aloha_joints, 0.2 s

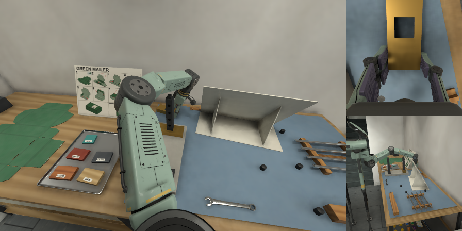R joints -26 111 116 71 79 79 72, 879 11 38, 12 29 -95, 93 -38 0, 53. Torso joints 600. Base. Camera 240 3 557, 75 3 -66, 3 -100 0
[-0.453, 1.931, 2.020, 1.232, 1.375, 1.387, 1.261, 0.44, 0.600, 0.000, 0.000, 0.000]

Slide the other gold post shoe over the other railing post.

[-0.457, 1.952, 2.005, 1.227, 1.361, 1.408, 1.273, 0.37, 0.600, 0.000, 0.000, 0.000]
